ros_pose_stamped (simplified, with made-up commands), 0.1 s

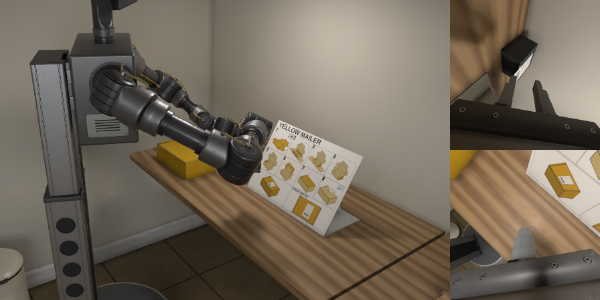R 496 -65 131, 9 41 -91, 98 -22 0, 0. L 694 259 123, 92 -20 -34, 38 16 91, 32. Base. Camera 91 -1452 887, 21 89 -41, 97 -22 3
right_pose: {position: {x: 0.4957, y: -0.0648, z: 0.1306}, orientation: {x: -0.761, y: -0.611, z: -0.168, w: 0.135}}
right_gripper: {position: 0.0000}
left_pose: {position: {x: 0.6943, y: 0.2588, z: 0.1225}, orientation: {x: 0.573, y: 0.585, z: 0.305, w: 0.486}}
left_gripper: {position: 0.0319}
base: {forward: 0.0000, left: 0.0000, turn_left: 0.000}

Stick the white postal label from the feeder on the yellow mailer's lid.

right_pose: {position: {x: 0.4958, y: -0.0647, z: 0.1307}, orientation: {x: -0.761, y: -0.611, z: -0.168, w: 0.135}}
right_gripper: {position: 0.0002}
left_pose: {position: {x: 0.7083, y: 0.2415, z: 0.1063}, orientation: {x: 0.573, y: 0.585, z: 0.304, w: 0.486}}
